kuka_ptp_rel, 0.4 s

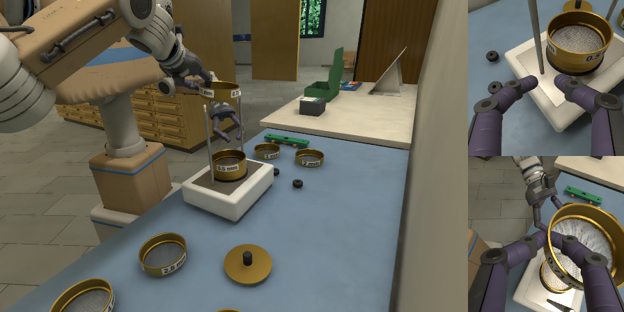R joints 56 32 -50 121 -68 0 157, 308 -9 334, -5 81 -58, 99 11 6, 0, tips 0 -6 145, 0 7 146. L joints -14 15 -4 116 -51 -30 108, 344 116 144, 54 -64 -54, -77 -64 -1, 17, tips 0 17 146, 0 -17 146. Torso joints 598. Base. Camera 617 -617 461, -31 84 -44, 94 32 -6

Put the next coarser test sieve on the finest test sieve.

R: PTP_REL {A1 -16.28, A2 -1.45, A3 -2.73, A4 8.97, A5 7.81, A6 -26.46, A7 2.00}
L: PTP_REL {A1 -2.84, A2 0.26, A3 6.24, A4 -4.89, A5 6.62, A6 2.46, A7 -1.76}
